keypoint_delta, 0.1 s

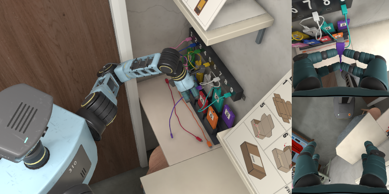R -129 675 122, 0 100 0, 49 0 87, 112, tips 19 -66 131, 19 66 131, -19 66 131, -19 -66 131. L 131 905 690, 45 89 6, 11 1 -99, 9, tips 19 12 107, 19 -13 107, -19 -5 108, -19 6 108. Base. Camera 1240, -5 80 60, 100 6 0

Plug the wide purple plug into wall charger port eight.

R501500500500500501500500501 L545511512476510513475511494t500490492i500516486m500518483r500483483 B500500500
